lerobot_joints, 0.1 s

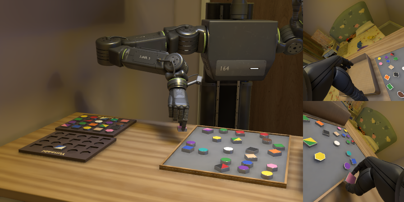R joints 63 78 -76 135 44 -67 66, 435 -264 55, 0 0 -100, 100 0 0, 14, tips 13 20 104, 13 58 105, 6 37 56, -8 35 50, -18 34 45. L joints 145 24 -115 95 106 -72 65, 510 55 373, 0 0 -100, -100 0 0, 81, tips 13 10 103, 18 -89 104, 3 -90 105, -11 -90 102, -24 -88 86. Torso joints 619. Base. Camera 1631 -426 415, -97 5 -23, 5 100 1
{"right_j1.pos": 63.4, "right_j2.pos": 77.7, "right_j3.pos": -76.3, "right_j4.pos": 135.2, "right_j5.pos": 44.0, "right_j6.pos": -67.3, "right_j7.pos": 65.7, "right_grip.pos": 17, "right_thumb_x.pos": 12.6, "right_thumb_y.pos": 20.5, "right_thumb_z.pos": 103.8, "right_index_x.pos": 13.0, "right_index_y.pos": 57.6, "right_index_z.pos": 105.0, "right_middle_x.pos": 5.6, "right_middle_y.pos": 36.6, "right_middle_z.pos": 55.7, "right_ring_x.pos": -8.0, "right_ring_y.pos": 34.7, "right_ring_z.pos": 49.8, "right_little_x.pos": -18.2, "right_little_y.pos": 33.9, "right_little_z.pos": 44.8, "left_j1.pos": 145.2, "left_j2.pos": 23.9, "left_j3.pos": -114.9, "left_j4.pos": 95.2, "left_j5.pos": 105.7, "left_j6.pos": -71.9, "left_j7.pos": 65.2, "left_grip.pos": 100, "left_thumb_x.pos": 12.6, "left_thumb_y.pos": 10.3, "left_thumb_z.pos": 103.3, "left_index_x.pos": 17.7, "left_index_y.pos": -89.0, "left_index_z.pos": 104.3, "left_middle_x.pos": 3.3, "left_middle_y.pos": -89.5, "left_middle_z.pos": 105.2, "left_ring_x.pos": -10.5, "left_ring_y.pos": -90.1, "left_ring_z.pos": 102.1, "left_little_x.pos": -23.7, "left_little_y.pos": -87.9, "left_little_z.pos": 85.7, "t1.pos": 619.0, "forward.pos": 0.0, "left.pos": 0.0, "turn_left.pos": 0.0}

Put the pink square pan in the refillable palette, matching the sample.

{"right_j1.pos": 62.2, "right_j2.pos": 87.1, "right_j3.pos": -75.3, "right_j4.pos": 128.8, "right_j5.pos": 49.5, "right_j6.pos": -57.3, "right_j7.pos": 57.5, "right_grip.pos": 0, "right_thumb_x.pos": 12.8, "right_thumb_y.pos": 25.2, "right_thumb_z.pos": 103.0, "right_index_x.pos": 12.9, "right_index_y.pos": 53.6, "right_index_z.pos": 104.1, "right_middle_x.pos": 5.6, "right_middle_y.pos": 36.6, "right_middle_z.pos": 56.2, "right_ring_x.pos": -8.1, "right_ring_y.pos": 34.8, "right_ring_z.pos": 49.7, "right_little_x.pos": -18.0, "right_little_y.pos": 34.1, "right_little_z.pos": 45.5, "left_j1.pos": 145.2, "left_j2.pos": 23.9, "left_j3.pos": -114.9, "left_j4.pos": 95.2, "left_j5.pos": 105.7, "left_j6.pos": -71.9, "left_j7.pos": 65.2, "left_grip.pos": 100, "left_thumb_x.pos": 12.6, "left_thumb_y.pos": 10.3, "left_thumb_z.pos": 103.3, "left_index_x.pos": 17.7, "left_index_y.pos": -89.0, "left_index_z.pos": 104.3, "left_middle_x.pos": 3.3, "left_middle_y.pos": -89.5, "left_middle_z.pos": 105.2, "left_ring_x.pos": -10.5, "left_ring_y.pos": -90.1, "left_ring_z.pos": 102.1, "left_little_x.pos": -23.6, "left_little_y.pos": -87.9, "left_little_z.pos": 85.7, "t1.pos": 619.0, "forward.pos": 0.0, "left.pos": 0.0, "turn_left.pos": 0.0}
